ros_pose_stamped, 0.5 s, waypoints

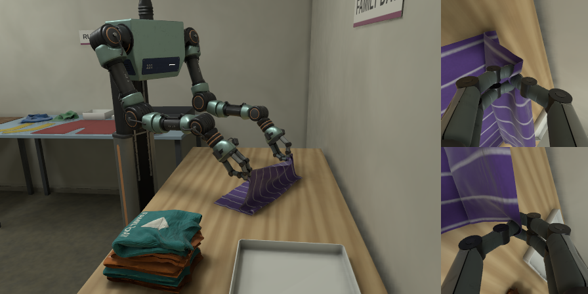R 670 -175 136, 68 12 -73, 74 -11 67, 0, tips 0 -2 142, 12 5 145, -12 4 144. L 662 179 106, 68 -12 -72, 71 -15 69, 0, tips 0 3 141, 12 -7 144, -12 -7 144. Base. Camera 1266 -1115 565, -57 77 -28, 81 59 -3
right_pose: {position: {x: 0.6705, y: -0.1752, z: 0.1357}, orientation: {x: 0.678, y: 0.635, z: 0.310, w: 0.202}}
right_gripper: {position: 0.0000}
right_thumb: {thumb_x: 0.0000, thumb_y: -0.0022, thumb_z: 0.1416}
right_index: {index_x: 0.0115, index_y: 0.0052, index_z: 0.1448}
right_middle: {middle_x: -0.0115, middle_y: 0.0045, middle_z: 0.1444}
left_pose: {position: {x: 0.6617, y: 0.1789, z: 0.1057}, orientation: {x: 0.718, y: 0.589, z: 0.242, w: 0.281}}
left_gripper: {position: 0.0000}
left_thumb: {thumb_x: 0.0000, thumb_y: 0.0031, thumb_z: 0.1408}
left_index: {index_x: 0.0115, index_y: -0.0070, index_z: 0.1445}
left_middle: {middle_x: -0.0115, middle_y: -0.0066, middle_z: 0.1443}
base: {forward: 0.0000, left: 0.0000, turn_left: 0.000}

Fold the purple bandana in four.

right_pose: {position: {x: 0.7380, y: -0.1768, z: 0.1874}, orientation: {x: 0.671, y: 0.613, z: 0.352, w: 0.226}}
right_thumb: {thumb_x: 0.0000, thumb_y: 0.0137, thumb_z: 0.1319}
right_index: {index_x: 0.0115, index_y: -0.0095, index_z: 0.1375}
right_middle: {middle_x: -0.0115, middle_y: -0.0087, middle_z: 0.1376}
left_pose: {position: {x: 0.6954, y: 0.1753, z: 0.1380}, orientation: {x: 0.711, y: 0.567, z: 0.276, w: 0.311}}
left_thumb: {thumb_x: 0.0000, thumb_y: -0.0107, thumb_z: 0.1327}
left_index: {index_x: 0.0115, index_y: 0.0063, index_z: 0.1380}
left_middle: {middle_x: -0.0115, middle_y: 0.0068, middle_z: 0.1374}
base: {forward: 0.0000, left: -0.0001, turn_left: 0.000}
